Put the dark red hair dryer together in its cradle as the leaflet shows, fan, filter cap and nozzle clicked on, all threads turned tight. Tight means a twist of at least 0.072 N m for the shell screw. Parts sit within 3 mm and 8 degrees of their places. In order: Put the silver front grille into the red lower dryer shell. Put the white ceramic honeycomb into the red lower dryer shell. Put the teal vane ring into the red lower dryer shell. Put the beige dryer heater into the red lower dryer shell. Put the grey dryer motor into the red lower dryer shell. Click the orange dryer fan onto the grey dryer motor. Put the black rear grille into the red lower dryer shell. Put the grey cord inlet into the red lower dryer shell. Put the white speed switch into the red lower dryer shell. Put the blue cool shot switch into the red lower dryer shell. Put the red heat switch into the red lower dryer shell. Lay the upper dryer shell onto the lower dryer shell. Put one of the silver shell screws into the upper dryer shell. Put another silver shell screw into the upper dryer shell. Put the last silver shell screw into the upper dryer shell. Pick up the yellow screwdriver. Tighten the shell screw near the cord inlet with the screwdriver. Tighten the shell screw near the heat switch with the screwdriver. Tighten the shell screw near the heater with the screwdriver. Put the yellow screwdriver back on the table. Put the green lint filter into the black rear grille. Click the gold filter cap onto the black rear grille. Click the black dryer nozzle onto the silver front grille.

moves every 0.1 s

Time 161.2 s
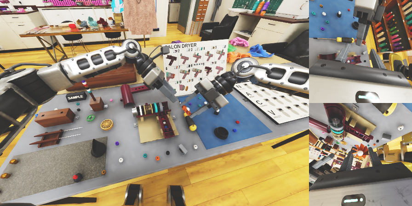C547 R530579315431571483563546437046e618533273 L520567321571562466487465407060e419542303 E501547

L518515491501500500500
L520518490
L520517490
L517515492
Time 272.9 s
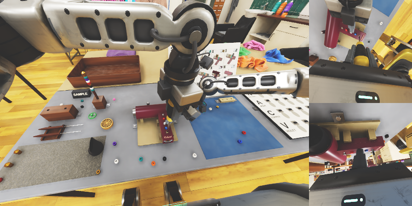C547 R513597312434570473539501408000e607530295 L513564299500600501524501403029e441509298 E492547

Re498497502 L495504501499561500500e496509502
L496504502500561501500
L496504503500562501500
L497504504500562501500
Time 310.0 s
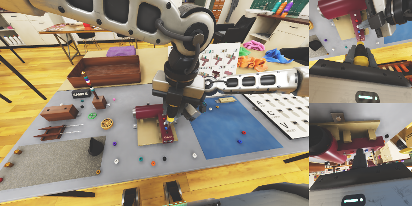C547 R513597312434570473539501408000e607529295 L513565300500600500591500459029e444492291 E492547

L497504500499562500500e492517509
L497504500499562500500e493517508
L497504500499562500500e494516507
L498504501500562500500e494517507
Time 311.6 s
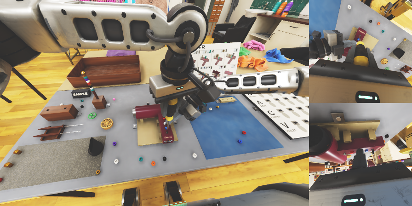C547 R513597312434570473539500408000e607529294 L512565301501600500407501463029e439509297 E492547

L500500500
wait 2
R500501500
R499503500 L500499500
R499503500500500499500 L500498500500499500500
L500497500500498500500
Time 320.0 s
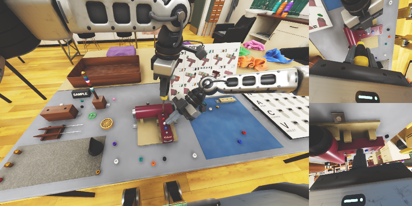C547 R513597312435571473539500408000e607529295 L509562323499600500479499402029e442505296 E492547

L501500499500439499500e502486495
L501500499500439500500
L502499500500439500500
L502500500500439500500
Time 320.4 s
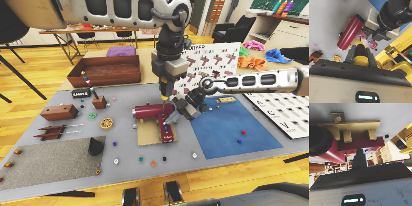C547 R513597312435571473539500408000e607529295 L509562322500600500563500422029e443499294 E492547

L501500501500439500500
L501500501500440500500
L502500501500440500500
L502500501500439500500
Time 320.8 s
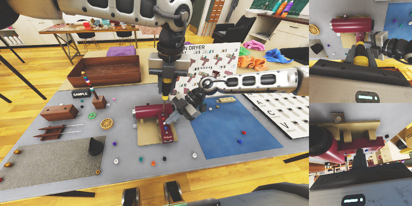C547 R513597312435571473539500408000e607529295 L510562322500600500600500500029e445495292 E492547

L501499502500439500500
L500500502500439500500e509485491
L500500502500439500500
L500501502500439500500
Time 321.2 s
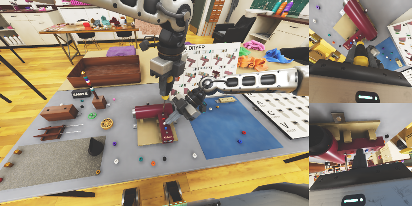C547 R513597312435571473539500408000e607529295 L510562323500600500562500578029e449489289 E492547

L500503502500444500500
L500507501500464500500
L500509500500490500500
L499507499500523500500
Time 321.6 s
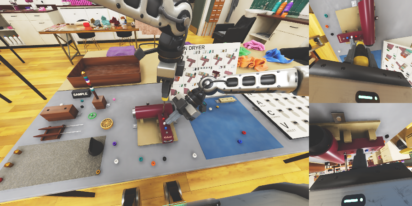C547 R513597312435571473539500408000e607529295 L510564324500600500529500596029e452487287 E492547

L500504499500545500500
L500504499499542500500
L500504500500530500500
L499504500500523500500
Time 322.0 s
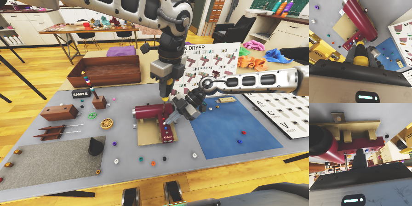C547 R513597312435571473539501408000e607529295 L510564323500600500574500568029e449490289 E492547

L499504500500522500500
L499504500500521500500
L500504500500524500500
L499504499500538500500
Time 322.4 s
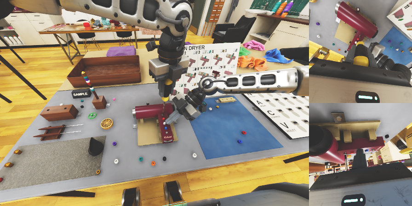C547 R513597312435571473539501408000e607529295 L510564323500600500592500539029e448492291 E492547

L499504499500552500500
L498504499500560500500
L498504500500562500500e493512506
L498504500500562500500e493512506
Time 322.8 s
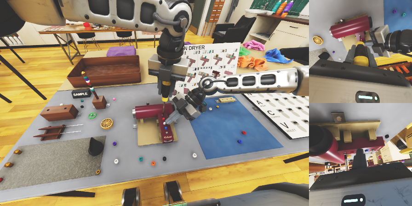C547 R513597312435571473539501408000e607529295 L510564322500600500590500457029e445497293 E492547

L498504500500562500500e494513506
L498505501500562500500e494514506
L498505501499562500500e494514505
L498505502499562500500
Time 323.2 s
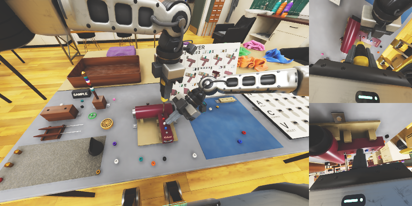C547 R513597312435571473539501408000e607529295 L509564322499600500523500403029e443502295 E492547

L498504502499562500500
L498505502499561499500
L499505502500561500500
L500505502500562500500
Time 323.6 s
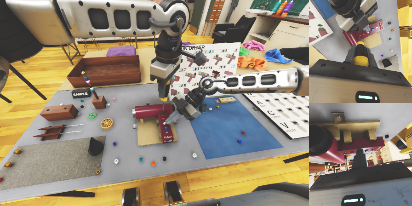C547 R513597312435571473539501408000e607529295 L509564323499600501439500420029e442507297 E492547

L500505502499562500500
L500505502499562500500
L500504502499562500500e499508502
L501505501499562500500e501507502
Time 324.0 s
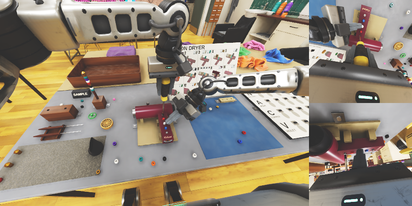C547 R513597312435571473539500408000e607529295 L509564324500600500400500497029e441510298 E492547

L501505501500558500500
L501504500500537500500
L500504501499515500500
hold
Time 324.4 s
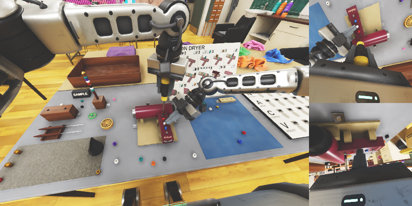C547 R513597312435571473539500408000e607529295 L509564324500600500408500540029e442512298 E492547

hold
L500498500500502500500
L499493500500499500500
L499492499500478500500
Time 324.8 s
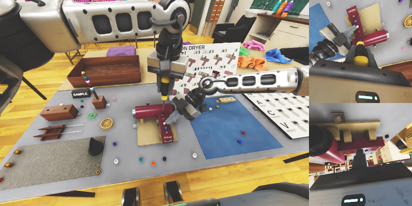C547 R513597312435571473539500408000e607529295 L509563324500600500407500536029e442511298 E492547

L498496499500454500500
L499500499500442500500
L499500499500440500500
L499500499500439500500e500490497
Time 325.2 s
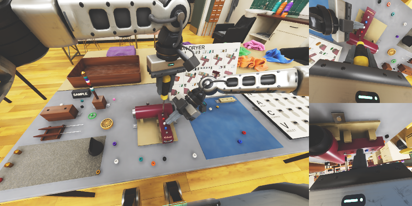C547 R513597312435571473539500408000e607529295 L509562323499600500411500455029e441509297 E492547

L499500499500439500500
L500500499500439500500
L501500498500439499500
L501500498500439500500
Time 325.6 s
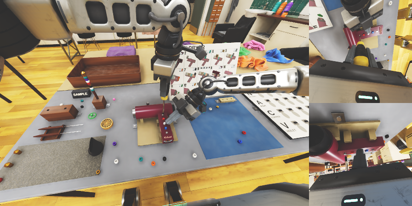C547 R513597312435571473539500408000e607529295 L509562323500600500479500402029e442505296 E492547

L500499499500439500500e503486495
L501500500500440500500
L502500500500440500500
L502500500500439500500
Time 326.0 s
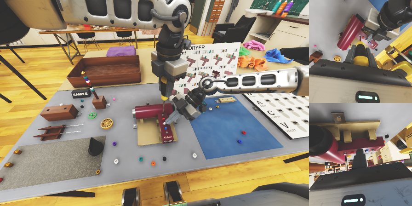C547 R513597312435571473539500408000e607529295 L509562322500600499563500422029e443500294 E492547

L501500500500439500500
L501500500500439500500
L502500501500439500500e508485492
L502499502500439500500
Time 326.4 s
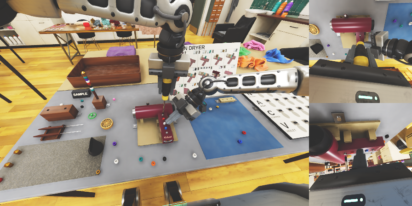C547 R513597312435571473539500408000e607529295 L510562323500600500600500501029e446494292 E492547

L501499502500439500500
L500500502500439500500
L500500502500440500500
L500501502500440500500
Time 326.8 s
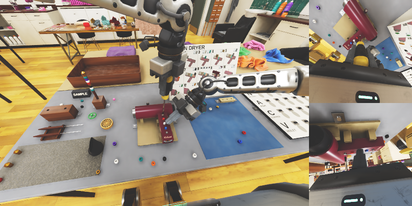C547 R513597312435571473539500408000e607529295 L510562323501600500563500578029e449489288 E492547

L500503502500443500500
L500507501500464500500
L499509500500491500500
L500507499500522500500
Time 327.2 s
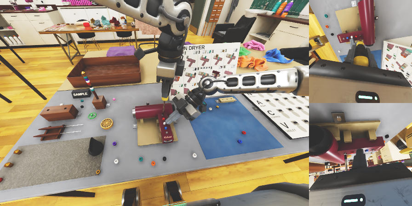C547 R513597312435571473539501408000e607529295 L510564324500600500529500596029e452487287 E492547

L500506499500547500500
L500505499500559500500
L499505499500562500500e491512508
L499505499500562500500
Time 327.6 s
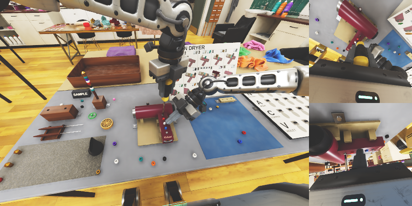C547 R513597312435571473539501408000e607529295 L510564323500600500590500543029e449491290 E492547

L499505499500562500500
L498505499500562500500
L498504499500562500500
L498505500500562500500
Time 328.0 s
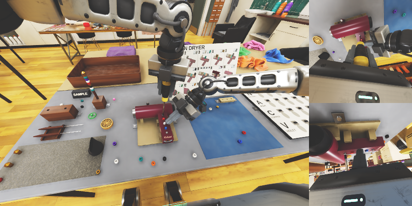C547 R513597312435571473539501408000e607529295 L510564322500600500590500457029e445496293 E492547

L498505501499562500500
L498505501499562500500
L498505501500562500500
L498505501500562499500e494511504
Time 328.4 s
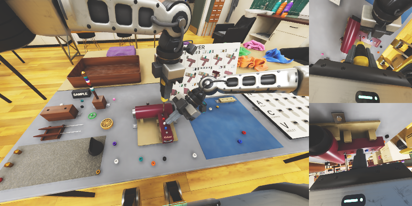C547 R513597312435571473539501408000e607529295 L509564322499600500523501403029e443502295 E492547

L498505502499561499500
L498505502499561500500
L499505502500562500500
L499505502500562500500
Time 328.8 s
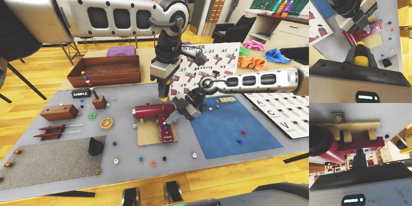C547 R513597312435571473539501408000e607529295 L508564323500600500439500420029e441506297 E492547

L500505502499562500500
L500505502499562500500
L500505502500562500500
L501505501500562500500e500507502
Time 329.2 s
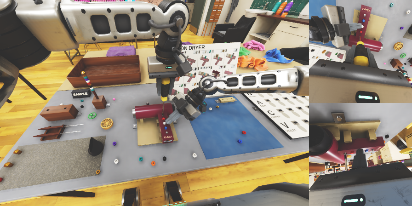C547 R513597312435571473539501408000e607529295 L509564324500600501400500497029e441510298 E492547

L501505502499558500500
L501505501499537500500
L500504500500515500500
hold
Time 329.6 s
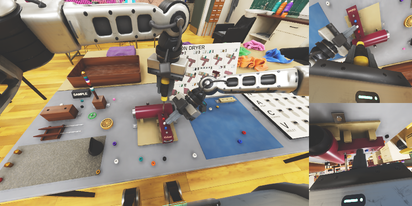C547 R513597312435571473539501408000e607529295 L509564324500600501408500540029e442511298 E492547

hold
L499498501499502500500
L499493501499499500500
L499492500500478500500
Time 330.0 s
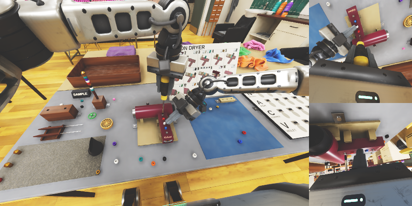C547 R513597312435571473539500408000e607529295 L509563324500600500407500536029e441511298 E492547

L499496499500454500500
L499500499500442500500
L499500499500439500500
L499500498500439500500e500489497
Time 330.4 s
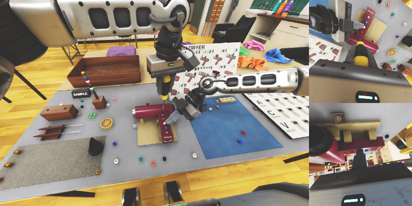C547 R513597312435571473539500408000e607529295 L509562323500600500411500455029e441508297 E492547

L499500498500439500500
L500500499500439500500
L500500499500439500500
L501499499500440500500
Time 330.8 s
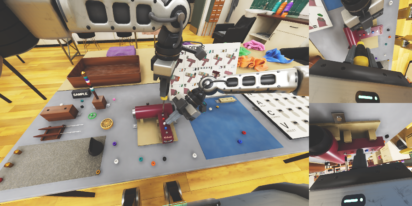C547 R513597312435571473539500408000e607529295 L508562323500600500479500402029e442504296 E492547

L501500499500442500500e502488495
L501500499500456500500
L500500499500471500500
L500500500500478500500
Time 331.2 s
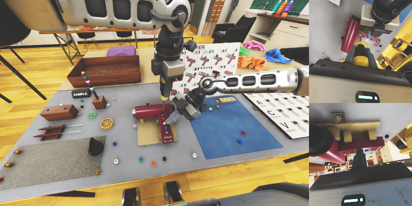C547 R513597312435571473539500408000e607529295 L509562322500600500537500407029e443500294 E492547

L500500501500479500500
L501500501500480500500
L501500500500478500500
L501500500500464500500
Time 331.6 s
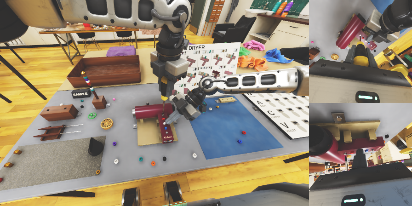C547 R513597312435571473539500408000e607529295 L509562322500600499566500425029e444499294 E492547

L501500500501449500500
L501499500501441500500e506485493
L502499501500439500500
L502500502500439500500
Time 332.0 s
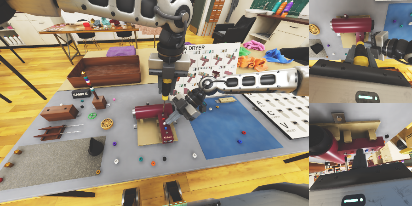C547 R513597312435571473539500408000e607529295 L510562323500600500600500501029e446494291 E492547

L501501502500439500500
L500500501500439500500e509486490
L500500502500439500500
L500501502500440500500
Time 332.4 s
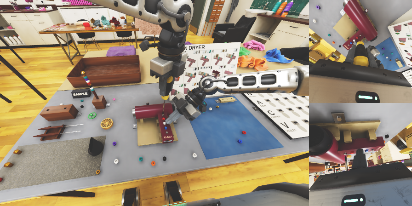C547 R513597312435571473539500408000e607529295 L510562323500600500562500578029e450488288 E492547

L499502502500444500500
L499503501500464500500
L500504501500486500500
L500504501
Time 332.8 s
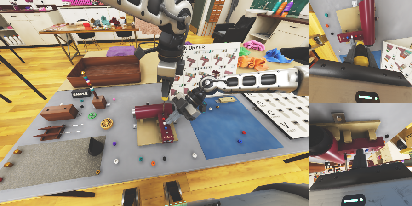C547 R513597312435571473539500408000e607529295 L510564324500600500523500597029e453486286 E492547

L500504500
L499504500
L499505500500502500500
L500505500500509500500
L500506500500516500500
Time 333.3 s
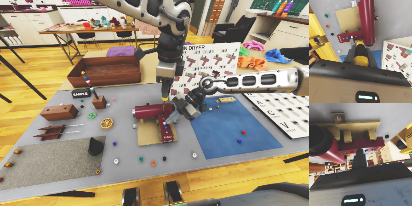C547 R513597312435571473539501408000e607529295 L510564324500600500528500596029e453486286 E492547

L500505500500520500500
L500504500500521500500
L500504499500521500500
L500504499500523500500
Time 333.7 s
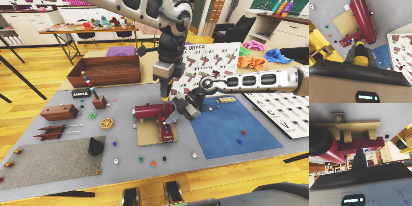C547 R513597312435571473539501408000e607529295 L510564323500600500554500584029e451488288 E492547

L499504499500537500500
L499504499500552500500
L499504499500560500500
L499504499500559500500e492511507
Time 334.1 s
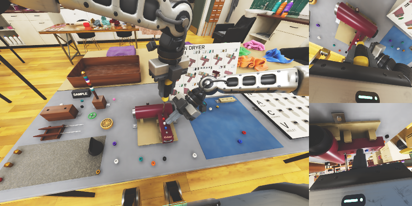C547 R513597312435571473539501408000e607529295 L510564323500600500595500532029e448492291 E492547

L499504499500545500500
L499504500500530500500
L499504500500523500500
L499504500500521500500
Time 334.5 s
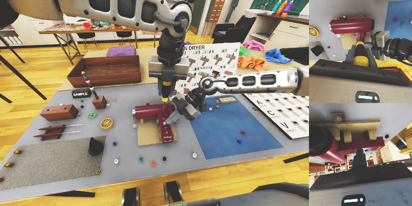C547 R513597312435571473539501408000e607529295 L510565322500600500598500482029e446495292 E492547

L499504500500521500500
L499504500499524500500
L498504500499537500500
L498504500500552500500
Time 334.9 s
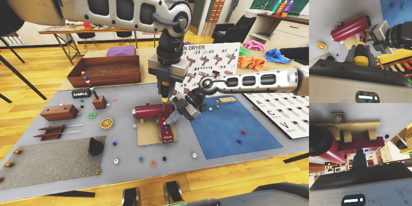C547 R513597312435571473539501408000e607529295 L509565322500600500584500446029e444497293 E492547

L498504500500560500500
L498504501499561500500
L498504502499561500500
L498504501500562500500e496511504
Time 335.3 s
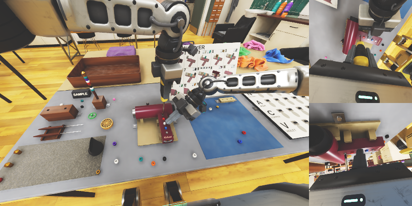C547 R513597312435571473539501408000e607529295 L509565323500600500513500401029e442503296 E492547

L499504501500562500500e497509503
L499504502500559500500
L499504502499545500500
L499504501499530500500
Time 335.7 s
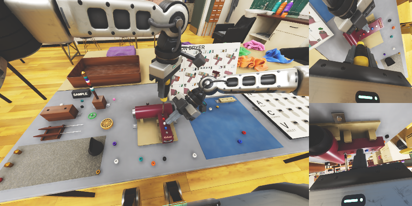C547 R513597312435571473539501408000e607529295 L508565323500600500438500422029e441506297 E492547

L500504501500523500500
L500504500500521500500
L500504501500521500500
L500504501500523500500
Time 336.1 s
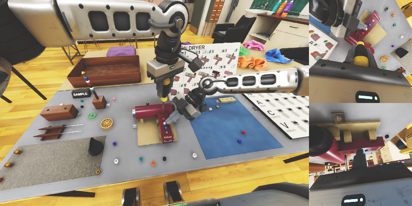C547 R513597312435571473539501408000e607529295 L508565323500600501417500445029e441508297 E492547

L500504501499537500500
L500504502499549500500
L500504501500543500500
L500504500500530501500
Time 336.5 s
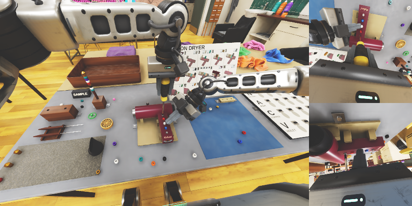C547 R513597312435571473539501408000e607529295 L509565324500600500400500498029e441511298 E492547

L500504500500523501500
L500505501499521501500
L500505501499521500500
L500505500500520500500
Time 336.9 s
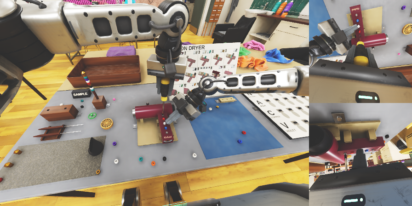C547 R513597312435571473539501408000e607529295 L509565324500600500404500529029e441512298 E492547

L500505500500513500500
hold
hold
hold
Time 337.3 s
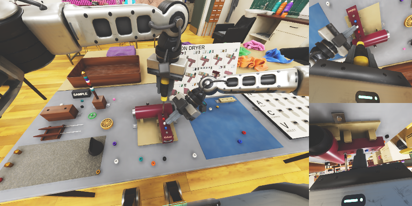C547 R513597312435571473539501408000e607529295 L509565324500600500408500540029e441512298 E492547

L500498500500502501500
L500493500500499501500
L499492500500478500500e499490497
L498496499500454500500e499489497
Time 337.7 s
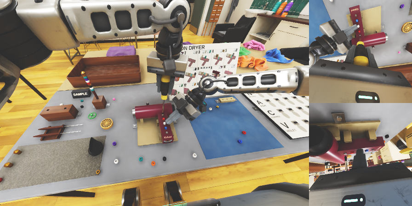C547 R513597312435571473539500408000e607529295 L509562324500600500402500519029e442510298 E492547

L498499499500442500500e499490497
L499500499500439500500
L499500499500439499500
L500500499500439499500
